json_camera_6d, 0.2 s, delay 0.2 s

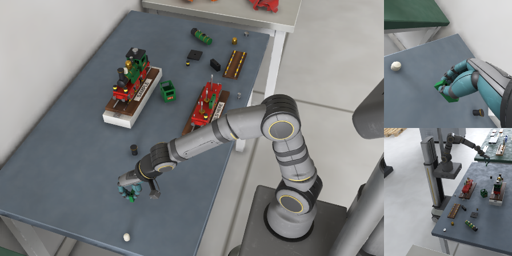R -178 198 1152, 1 67 74, -98 -12 12, 6, tips 13 30 104, 20 49 105, 6 48 106. Base. Camera 1061, -1 -68 -74
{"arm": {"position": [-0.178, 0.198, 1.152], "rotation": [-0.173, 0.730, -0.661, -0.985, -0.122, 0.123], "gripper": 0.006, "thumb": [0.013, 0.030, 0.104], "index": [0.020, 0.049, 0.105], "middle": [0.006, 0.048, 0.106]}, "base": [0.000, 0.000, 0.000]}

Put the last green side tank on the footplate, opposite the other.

{"arm": {"position": [-0.179, 0.182, 1.133], "rotation": [-0.171, 0.730, -0.662, -0.985, -0.119, 0.123], "gripper": 0.000, "thumb": [0.015, 0.046, 0.099], "index": [0.019, 0.042, 0.102], "middle": [0.005, 0.040, 0.102]}, "base": [0.000, 0.000, 0.000]}
